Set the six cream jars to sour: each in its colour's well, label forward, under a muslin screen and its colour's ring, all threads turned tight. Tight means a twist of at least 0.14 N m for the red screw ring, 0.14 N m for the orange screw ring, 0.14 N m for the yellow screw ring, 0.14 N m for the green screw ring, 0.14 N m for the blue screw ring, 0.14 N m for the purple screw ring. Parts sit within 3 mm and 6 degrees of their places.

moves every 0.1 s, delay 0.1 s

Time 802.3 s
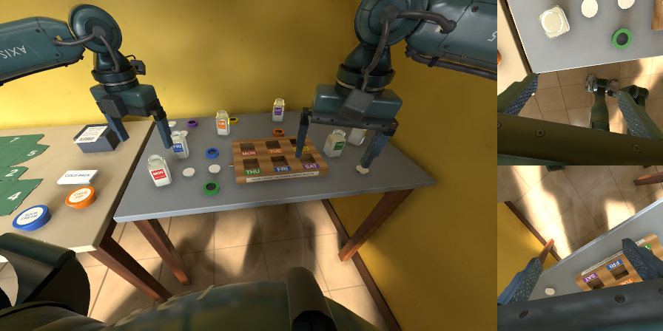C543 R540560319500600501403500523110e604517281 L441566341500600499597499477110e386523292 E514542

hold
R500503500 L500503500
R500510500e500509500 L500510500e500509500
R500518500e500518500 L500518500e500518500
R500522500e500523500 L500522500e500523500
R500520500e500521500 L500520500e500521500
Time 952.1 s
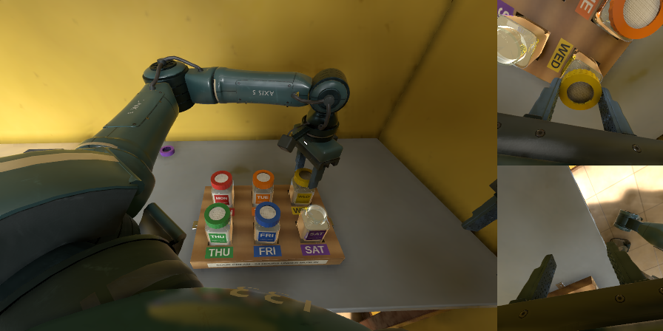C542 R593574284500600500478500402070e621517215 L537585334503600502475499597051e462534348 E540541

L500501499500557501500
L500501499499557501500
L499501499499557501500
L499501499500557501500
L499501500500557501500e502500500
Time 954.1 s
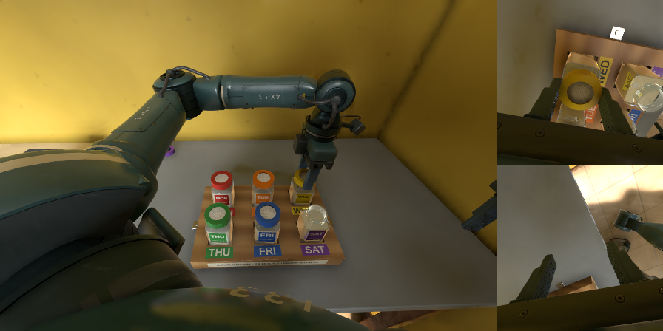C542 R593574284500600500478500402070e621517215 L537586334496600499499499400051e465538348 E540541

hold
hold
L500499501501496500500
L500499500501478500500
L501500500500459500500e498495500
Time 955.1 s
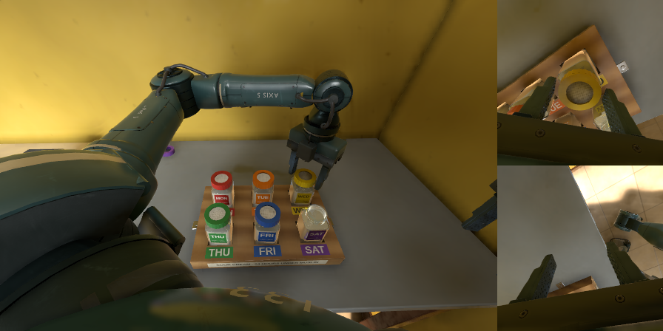C542 R593574284500600500478500402070e621517215 L537586334498600497577500436065e464537348 E540541

L501500500500446500500
L501500500500446499500e495496500
L501500500500446499500
L500500500500446499500
L500500500500446500500
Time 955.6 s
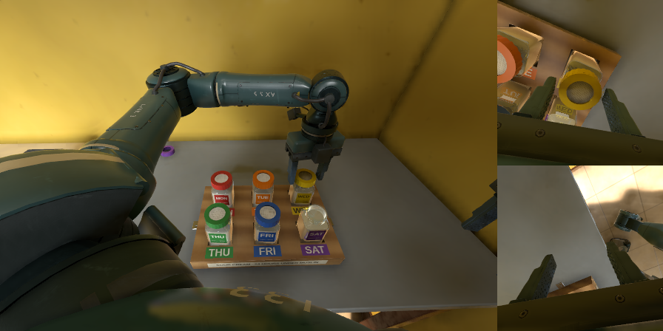C542 R593574284500600500478500402070e621517215 L537586334501600497596500528065e463536348 E540541

L500500501500446500500
L501500500501446500500e498496500
L500500500501447500500
L500500500500447499500
L500500501500446499500e501495499
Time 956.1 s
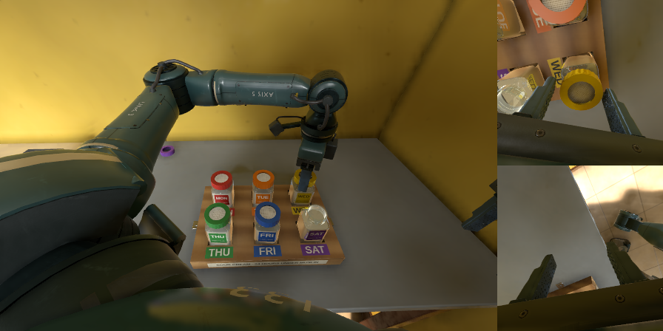C542 R593574284500600500478500402070e621517215 L537586334503600500530499595065e462535348 E540541

L500500501500446499500
L501499500500446500500
L500500500500446500500
L500500501500446500500
L499500501500446499500
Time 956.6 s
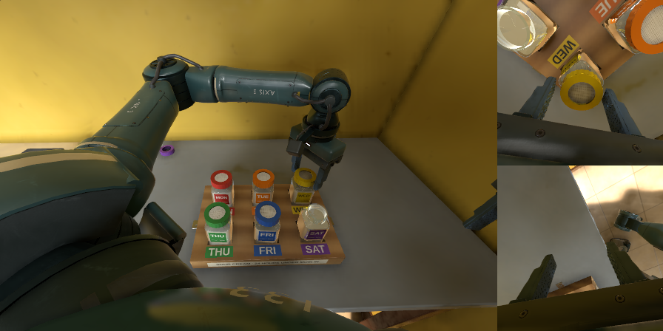C542 R593573284500600500478500402070e621517215 L537585334502600503438499578065e463532348 E540541

L499500500500446499500e503493499
L499500500501450500460
L500500500500468500460
L500500500500488500460
L500500500500498500460
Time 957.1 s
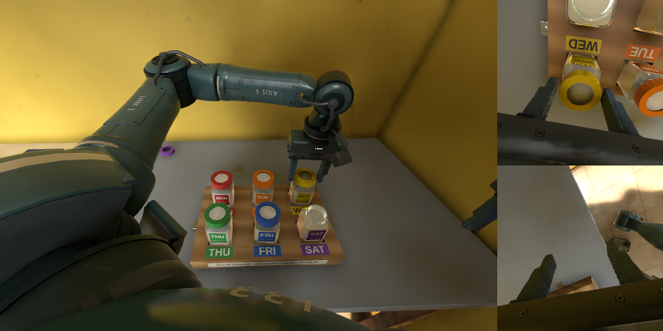C542 R593574284500600500478500402070e621517215 L537586334499600504400499505055e464531348 E540541

L500500500500500500490
L500500500500500500490
L500500500500504500490
L501500500500523500500
L501500500500543500500
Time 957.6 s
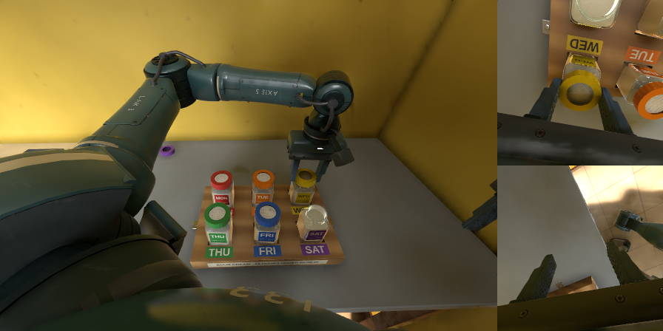C542 R593574284500600500478500402070e621517215 L537586334499600504400499504051e464531348 E540541

L501500500500554500500
L501500500500556500500
L501500500500556501500
L501500499500556501500
L500500499500556500500e498501500
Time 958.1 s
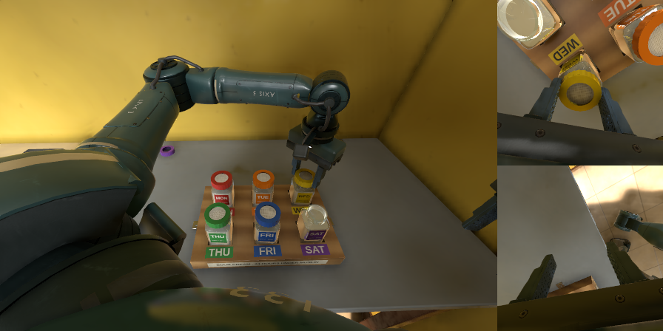C542 R593574284500600500478500402070e621517215 L537586334502600502442499581051e463533348 E540541

L500500499500556500500
L500500499499557500500
L500500499499557501500
L500501499500556500500
L500501499500556500500e501501500
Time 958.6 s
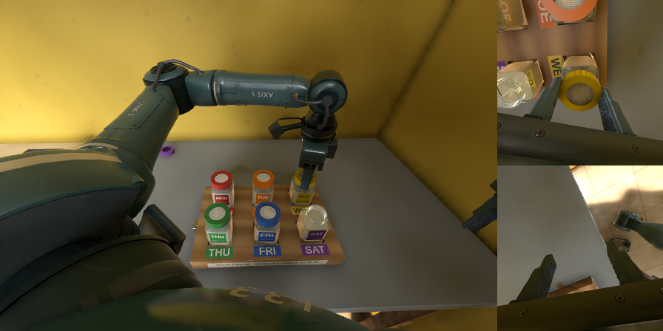C542 R593574284500600500478500402070e621517215 L537586334503600499539500592051e462535348 E540541

L500501499500556501500
L500501500500556501500
L499501500499557501500
L499501500499557500500
L499501500500556500500
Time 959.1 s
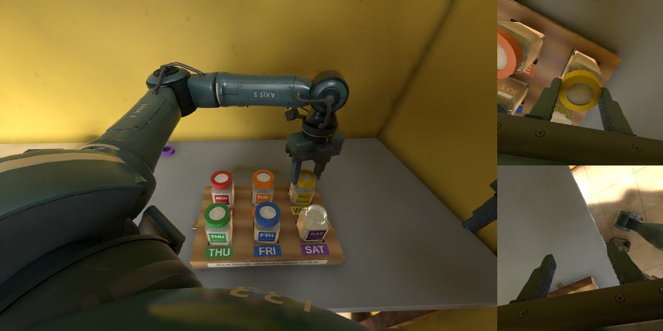C542 R593574284500600500478500402070e621517215 L537586334501600497599500515051e463536348 E540541

L499500500500556501500e503500500
L500500500500556501500
L500500500500553501500
L500500500500534500500
L500500500500513500500
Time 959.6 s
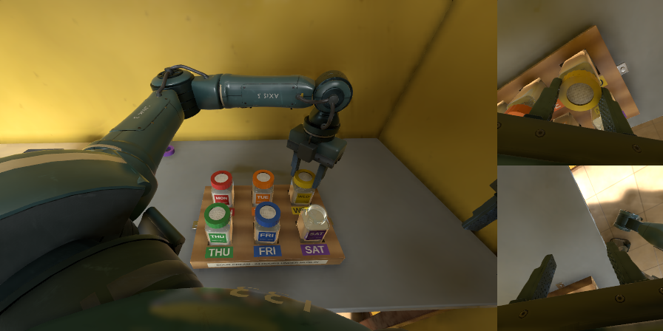C542 R593574284500600500478500402070e621517215 L537586334497600497566500425051e465537348 E540541

hold
hold
L500500499501503500519
hold
hold
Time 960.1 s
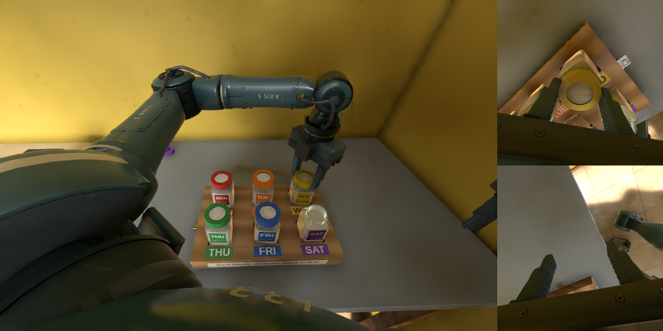C542 R593574284500600500478500402070e621517215 L537586334497600497559500419057e465538348 E540541

hold
L499497501500500500490
L497483502501496498500
L492470505502491497500
L476469512502486498500
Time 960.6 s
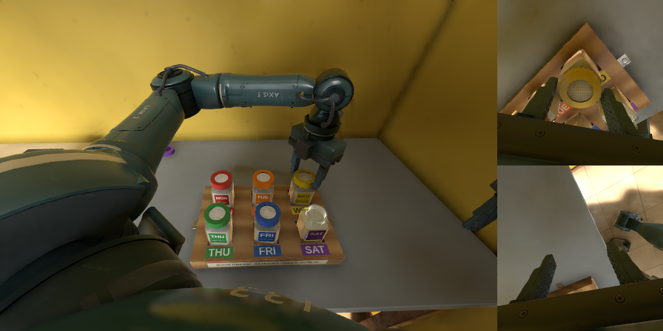C542 R593574284500600500478500402070e621517215 L536584334498600498559500419060e464536348 E540541

L458477520501482499500e455491497
L446490525500481500500e444496493
L441501527500481500500
L440508528499482500500
L440509529500482500500
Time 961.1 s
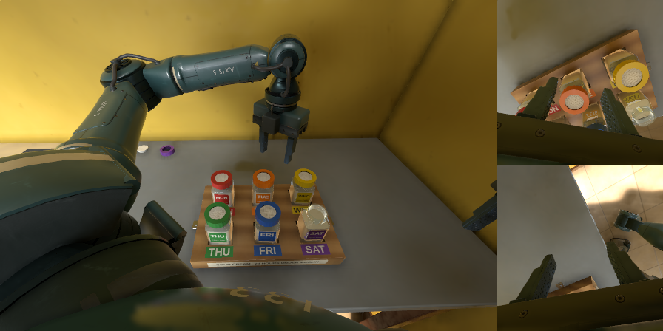C542 R593574284500600500478500402070e621517215 L515574344500600500581500441060e441533345 E540541

L439511528500481501500
L440511528500481501500
L440511528500481501500
L440511528500481500500
L440510528500482500500
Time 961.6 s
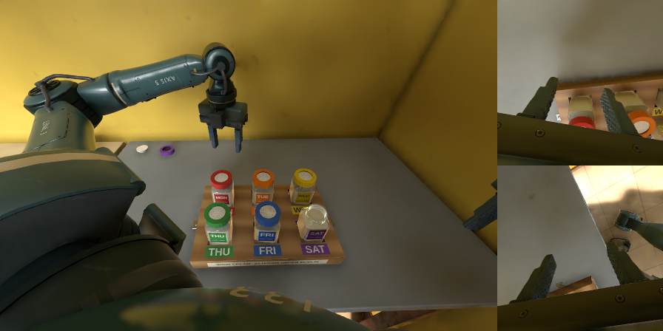C542 R593574284500600500478500402070e621517215 L483580359500600500596500472060e414539332 E540541

L440510528500481501500
L440511528500481501500
L440511528500482500500
L440511528500482500500
L441510528501481501500
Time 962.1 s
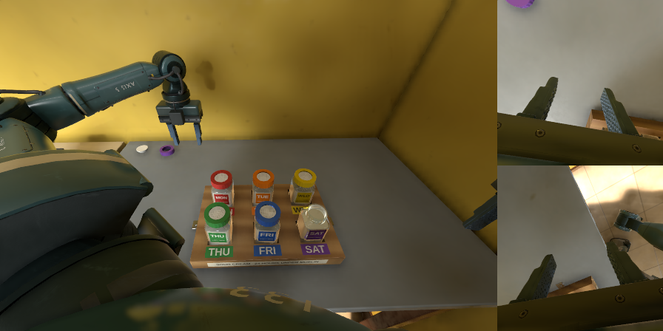C542 R593574284500600500478500402070e621517215 L451585374501600499600500506060e400541319 E540541

L441510528501481501500
L441511528500481500500
L441512528500481500500
L442512527500482501500
L446512526501482501500
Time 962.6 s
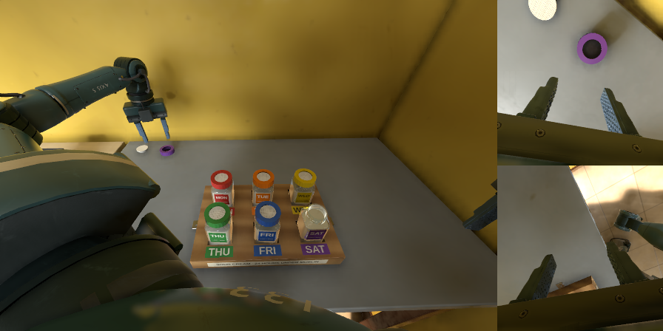C542 R593574284500600500478500402070e621517215 L419591388501600499592500540060e398541316 E540541

L452514524501482500500
L463517519501484500500
L475517513500487501500
L488511508500492501500
L496504504
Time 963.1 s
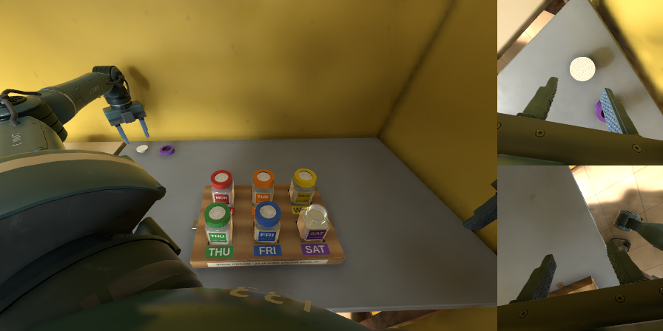C542 R593574284500600500478500402070e621517215 L396599398500600500576500565060e405542324 E540541

hold
hold
hold
hold
L501514502
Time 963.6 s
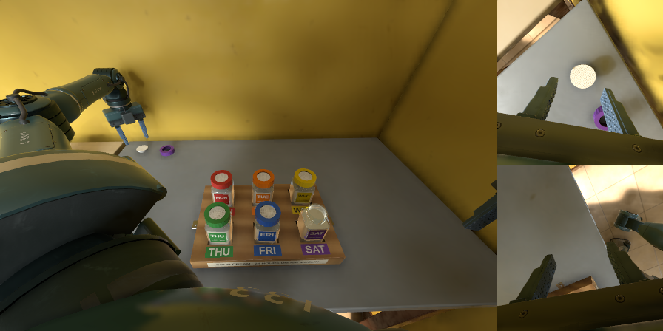C542 R593574284500600500478500402070e621517215 L395600399500600500574500567060e406542325 E540541

L502528504
L502529504
L501520502
L500509500
L500503500
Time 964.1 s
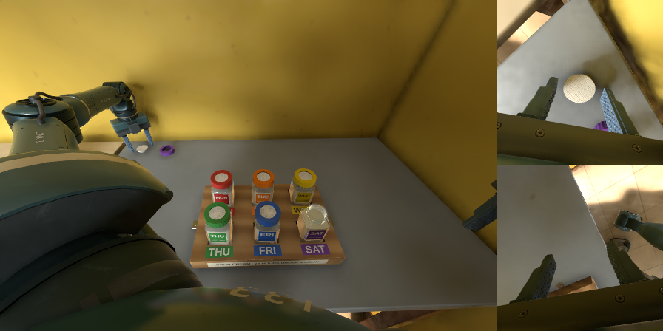C542 R593574284500600500478500402070e621517215 L395610401500600500574500567060e408544327 E540541

hold
hold
L500500500500500500476
hold
hold
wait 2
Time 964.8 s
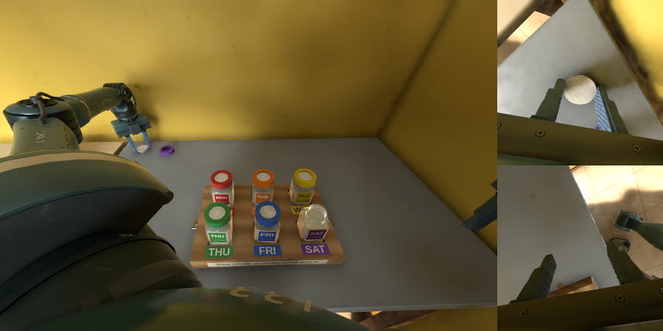C542 R593574284500600500478500402070e621517215 L395611401500600500574500567042e408544327 E540541

hold
L503492499
L507479498
L519472493
L535473487
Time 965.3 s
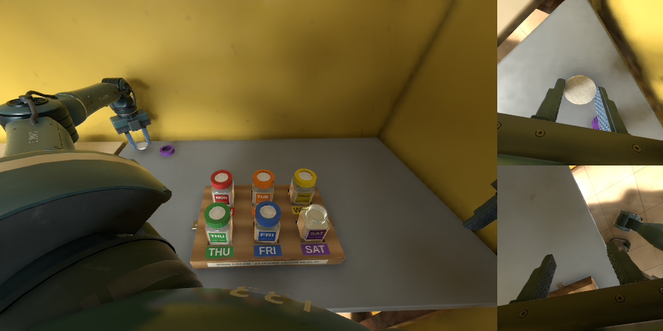C542 R593574284500600500478500402070e621517215 L398605400500600500574500567042e407543326 E540541

L548478482
L554483479
L557486477
L557487476
L557488475
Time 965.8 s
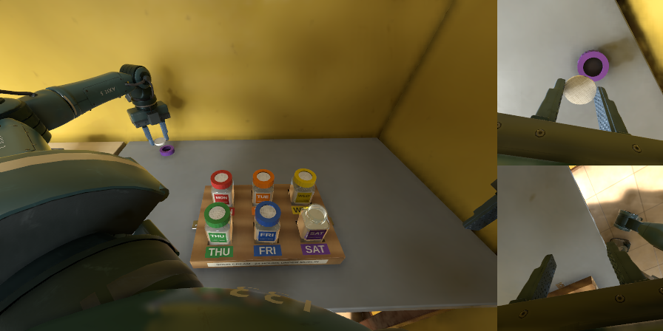C542 R593574284500600500478500402070e621517215 L424595390499600500574500567042e400540319 E540541

L557489473
L557489472500500499500
L555489471
L555488470
L554488470
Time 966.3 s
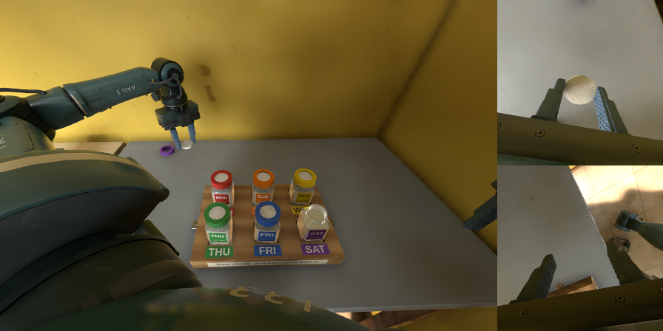C542 R593574284500600500478500402070e621517215 L453588375500600501574500567042e401540320 E540541

L553488469
L553488467
Re500500500 L552488466e524499522
L551488465
L550488464
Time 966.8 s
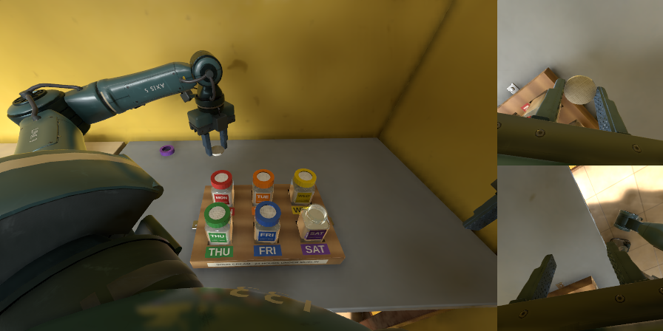C542 R593574284500600500478500402070e621517215 L481582358500600501574500567042e411541330 E540541

L550489463
L549488462
L547488461e545493521
L547488460
L547488460
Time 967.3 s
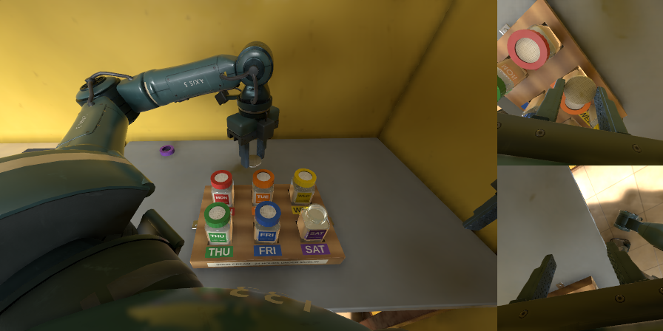C542 R593574284500600500478500402070e621517215 L507576338500600500574500567042e431539342 E540541

L545489459
L545490457e556484507
L542495457e553478501
L539501460e549483498
L531509468500500499500
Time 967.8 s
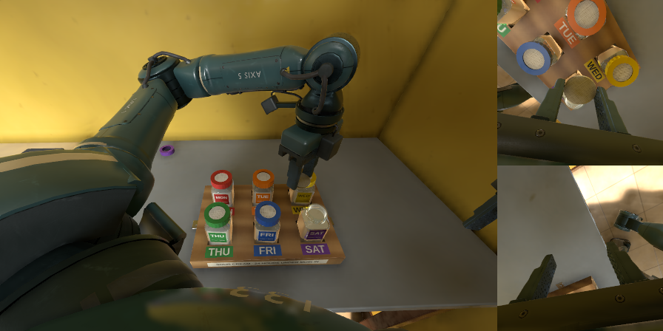C542 R593573284500600500478500402070e621517215 L530571316499600500574500567042e461532348 E540541

L521517479
L510518488
L504510495
hold
hold
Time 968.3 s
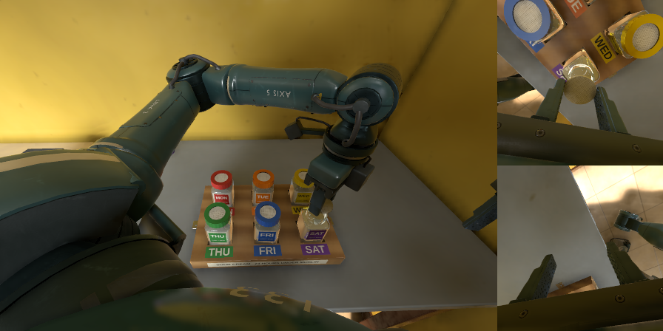C542 R593574284500600500478500402070e621517215 L538578308500600500574500567042e474532347 E540541

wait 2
L500508501
L500515501
L499516501
L500512501
L500507500
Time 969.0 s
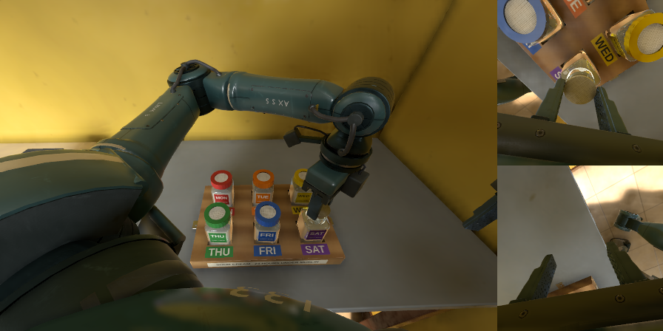C542 R593574284500600500478500402070e621517215 L538582308500600500574500567042e474535347 E540541

hold
hold
hold
L500500500500500500518
hold
hold
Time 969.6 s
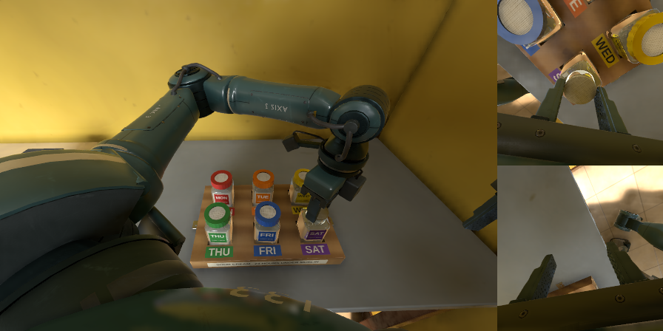C542 R593574284500600500478500402070e621517215 L538584308500600500574500567045e474536347 E540541

hold
hold
hold
L498493503500499500511
L495481508500497500500
L486477519500496500500
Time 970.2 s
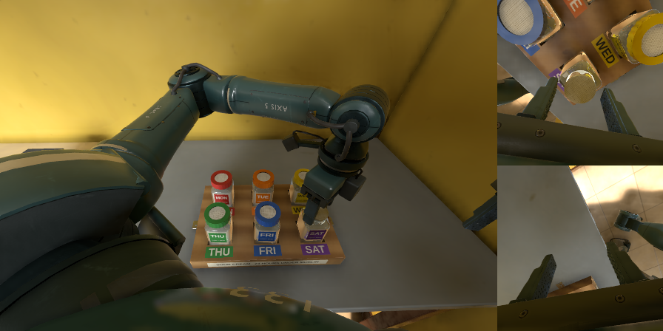C542 R593574284500600500478500402070e621517215 L537583309500600500574500567064e473536347 E540541

L475484533500494500500
L465494543500493500500
L461500547500493500500
L458504548500494500500
L457506547500493501500
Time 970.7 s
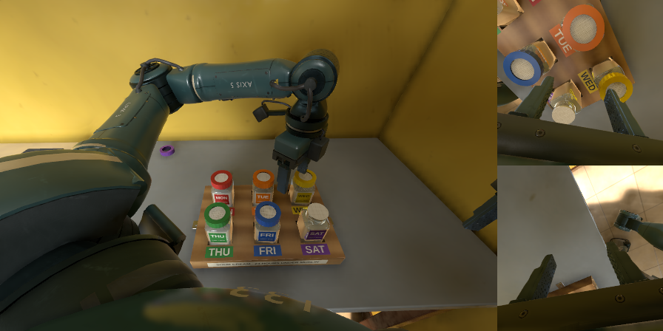C542 R593574284500600500478500402070e621517215 L524577326500600500566500575071e453535348 E540541

L456506545500493501500e451505487
L455506545500493500500e454504484
L453506543500493500500e457505482
L452507542500493501500e461506481
L451506541501493501500e466505481
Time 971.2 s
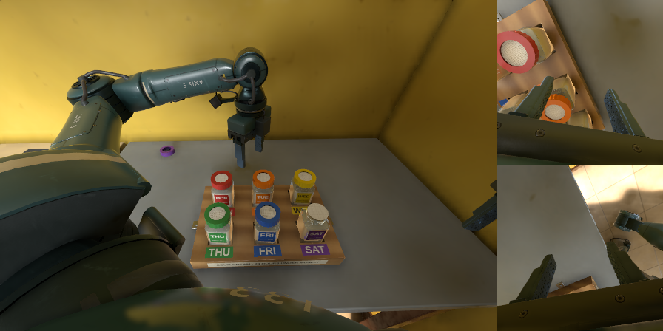C542 R593574284500600500478500402070e621517215 L500580350501600499556500583071e427539340 E540541

L451506539501493500500e470503480
L449506537500493500500
L448506536500494500500
L447507535500494501500
L447506533501493501500
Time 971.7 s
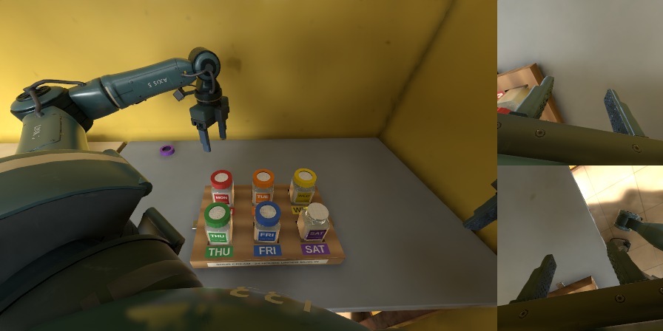C542 R593574284500600500478500402070e621517215 L473583370501600499546500589071e411540330 E540541

L446506531501493500500
L445506530500493500500
L444508529500493500500
L444510527500493501500
L446513525501493501500
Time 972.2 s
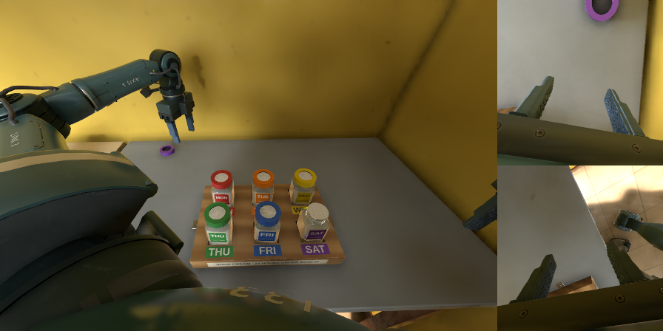C542 R593574284500600500478500402070e621517215 L444586387501600499534500594071e405541324 E540541

L452517521501493500500
L462521516500494500500
L475525510500495501500
L488521506500496501500
L496511502
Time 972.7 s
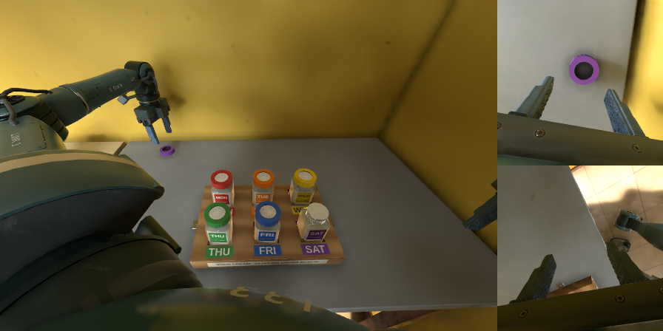C542 R593574284500600500478500402070e621517215 L421596396500600500523500597071e404541323 E540541

hold
L501499500501500500500
hold
hold
L501517502
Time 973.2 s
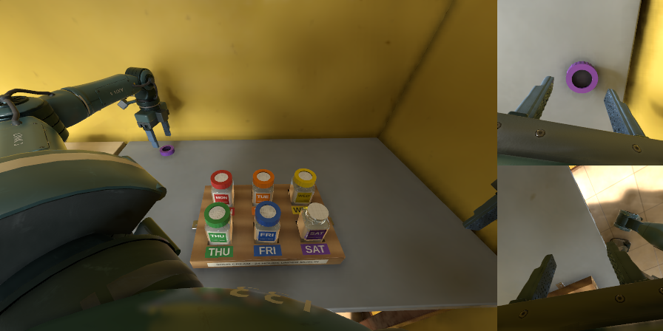C542 R593574284500600500478500402070e621517215 L420599397500600500521500598071e404542324 E540541

L502533503
L502534503
L501523501
L500511500
L500504500
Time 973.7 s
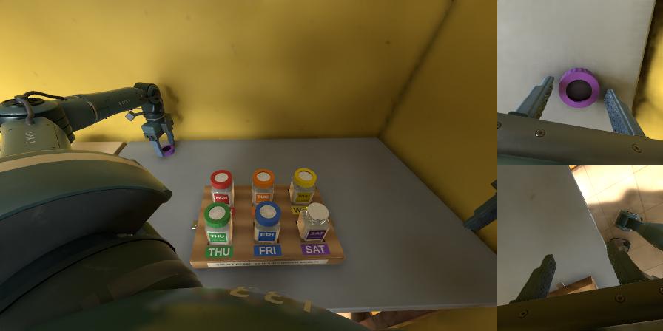C542 R593574284500600500478500402070e621517215 L421611398500600500521500598071e406543325 E540541

hold
hold
L500500500500500500460
L500500500500500500460
L500500500500500500460
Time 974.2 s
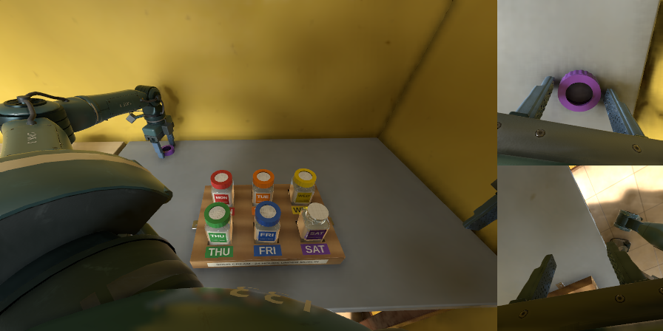C542 R593574284500600500478500402070e621517215 L421612398500600500521500598065e406543325 E540541

L500500500500500500460
L500500500500500500460
L500500500500500500490
L501497499500500500490
L505485498500499500490
L512473495500498500500
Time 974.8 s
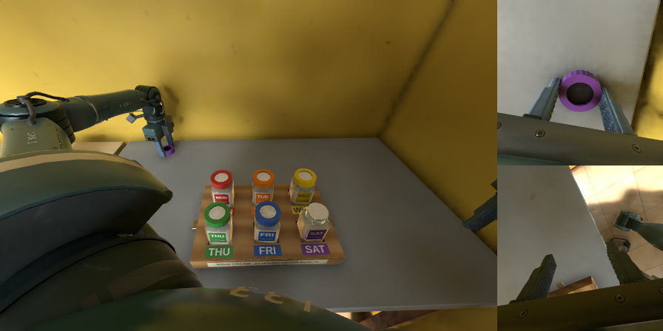C542 R593574284500600500478500402070e621517215 L421611398500600500521500598052e406543325 E540541

L527470489500497500500
L542474482500496500500
L552479478500496500500
L555482474499496500500
L556484472499496500500
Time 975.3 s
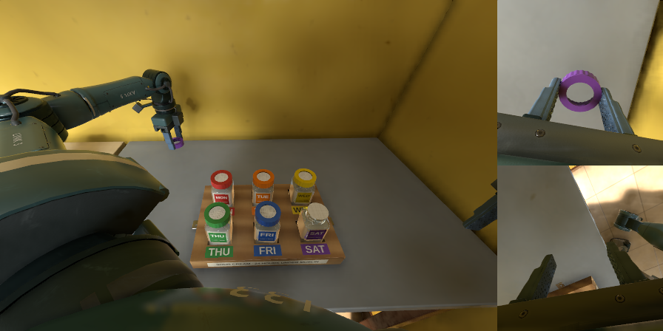C542 R593574284500600500478500402070e621517215 L437598391500600501516499599052e404542323 E540541

L556485471500496499500
L556485469500496499500
Re500501500 L554485468499495499500e514497513
L553486466499495500500
L553485465500496500500
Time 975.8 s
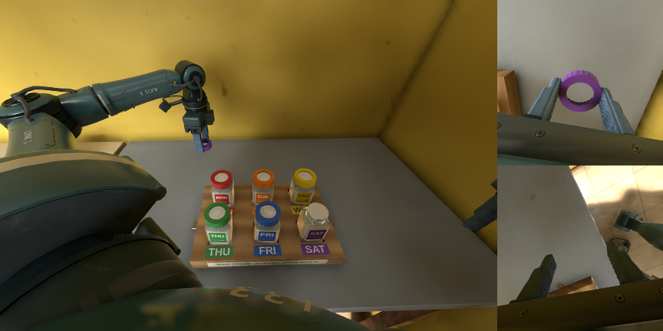C542 R593573284500600500478500402070e621517215 L467590375500600500508500600052e409541328 E540541

L552486463500496500500
L550485462500496499500
L549485460499496499500
L548485459499495500500
L547485458500495500500e540491519
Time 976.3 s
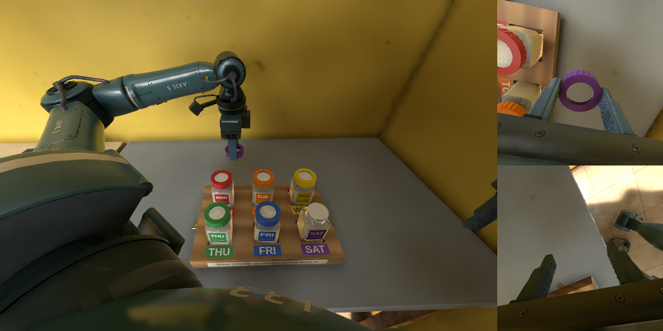C542 R593574284500600500478500402070e621517215 L494582356500600500501500600052e422540338 E540541

L546486457500496499500e542486516
L544486455500496499500e546486514
L543485454499495500500
L542486453499495499500
L541489453500496499500
